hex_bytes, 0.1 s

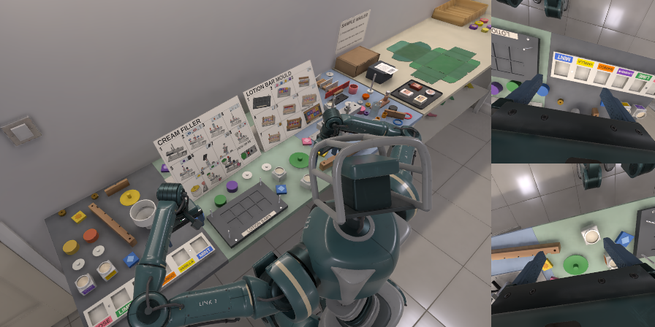R 278 908 849, 0 100 0, -79 0 -61, 110. L -237 867 502, 0 100 0, -79 0 -61, 110. Base. Camera 1056, -3 73 68, 100 5 0

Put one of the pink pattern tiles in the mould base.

8007FF88A8008008000007FF800890800800800000800800800
